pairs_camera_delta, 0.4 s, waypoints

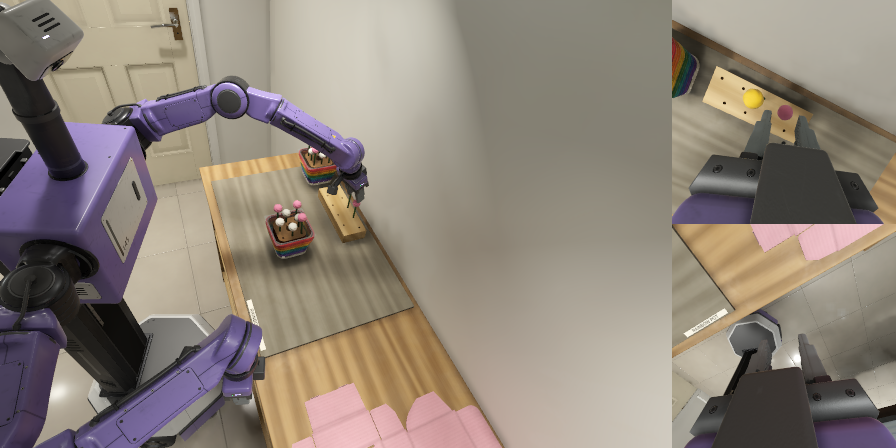R -189 332 753, -12 66 74, 9 75 -66, 40. L 65 -98 1215, 15 47 87, 62 64 -46, 36. Base. Camera 989, 12 -66 -74

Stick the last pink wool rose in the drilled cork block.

R: position x=-1 y=+0 z=-1 | L: position x=+2 y=+28 z=+34 rotation rx=+0.2 ry=+0.4 rz=-0.4 | base forward=+0 left=+0 turn_left=+0.0
